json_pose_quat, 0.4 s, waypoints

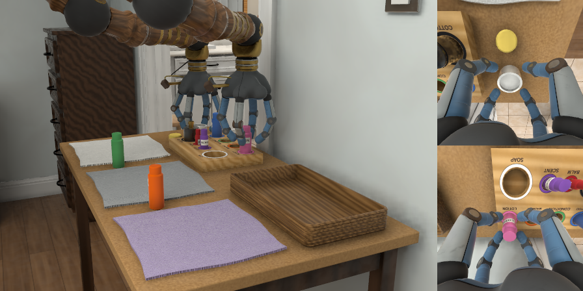R 758 -58 74, 0 0 -100, 70 71 0, 50, tips 0 -35 179, 35 0 179, 0 35 179, -35 0 179. L 740 242 41, 0 0 -100, -71 70 0, 77, tips 0 49 179, 48 0 179, 0 -49 179, -48 0 179. Base. Camera 161 -1191 408, 40 88 -27, 91 -42 0
{"right": {"position": [0.758, -0.058, 0.074], "rotation": [0.000, -0.381, -0.925, 0.000], "gripper": 0.050, "thumb": [0.000, -0.035, 0.179], "index": [0.035, 0.000, 0.179], "middle": [0.000, 0.035, 0.179], "ring": [-0.035, 0.000, 0.179]}, "left": {"position": [0.740, 0.242, 0.041], "rotation": [0.001, 0.384, -0.923, -0.001], "gripper": 0.077, "thumb": [0.000, 0.049, 0.179], "index": [0.048, 0.000, 0.179], "middle": [0.000, -0.049, 0.179], "ring": [-0.048, 0.000, 0.179]}, "base": [0.000, 0.000, 0.000]}

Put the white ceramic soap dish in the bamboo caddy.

{"right": {"thumb": [0.000, -0.034, 0.179], "index": [0.034, 0.000, 0.179], "ring": [-0.034, 0.000, 0.178]}, "left": {"position": [0.740, 0.241, 0.041], "rotation": [0.000, 0.384, -0.923, -0.001], "gripper": 0.068, "thumb": [0.000, 0.045, 0.179], "index": [0.043, 0.000, 0.179], "middle": [0.000, -0.044, 0.179], "ring": [-0.043, 0.000, 0.179]}}
